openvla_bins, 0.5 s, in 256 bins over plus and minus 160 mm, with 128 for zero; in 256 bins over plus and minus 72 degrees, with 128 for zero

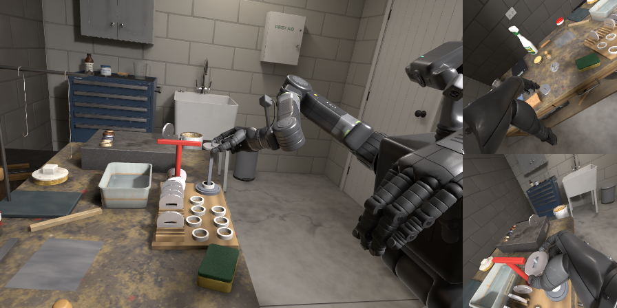R -49 -25 863, -92 38 1, -13 -34 93, 36, tips 14 11 124, 14 80 126, 6 45 62, -10 43 56, -22 42 51. L 210 94 349, -12 94 32, 98 6 19, 96, tips 15 12 123, 21 -106 124, 4 -106 125, -13 -107 122, -28 -104 102. Base. Camera 411, 12 -94 -32

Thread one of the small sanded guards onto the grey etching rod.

128 131 129 128 128 128 56 128 128 128 128 128 128 128 128 128 128 128 128 128 128 128 128 128 128 128 128 128 255 128 128 128 128 128 128 128 128 128 128 128 128 128 128 128 128 128 128
